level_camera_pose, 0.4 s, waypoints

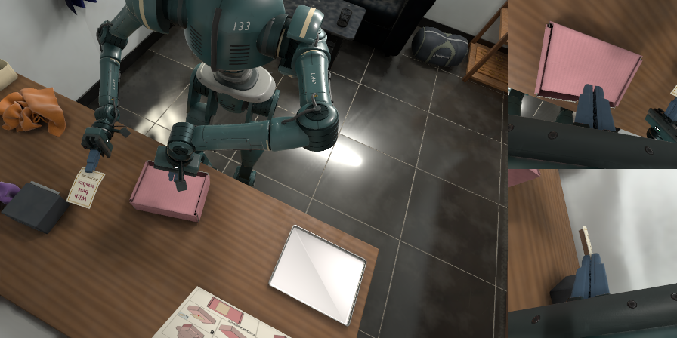R -413 844 441, -3 4 -100, -3 -100 -4, 0. L -147 775 395, -23 97 2, -97 -23 6, 2. Base. Camera 974, 10 87 49, 99 -11 0
R397711360497504400497400496000 L463694349477597502403477506002 B500500500

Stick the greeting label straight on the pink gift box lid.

R412710362500506400497400494000 L456700349498600500402498518000
